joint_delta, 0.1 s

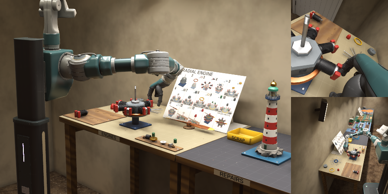R joints 109 71 -120 89 -46 64 114, 499 -308 907, -12 5 -99, 33 95 1, 48, tips 15 16 125, 15 80 125, 4 78 125, -10 41 66, -22 39 59. Torso joints 639. Base. Camera -1441 -1360 1433, 85 48 -22, 50 -87 0

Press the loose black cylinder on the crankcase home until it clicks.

R500505497521498518489497t500500500i512494500m502499500r500500500l500500500 B500500500
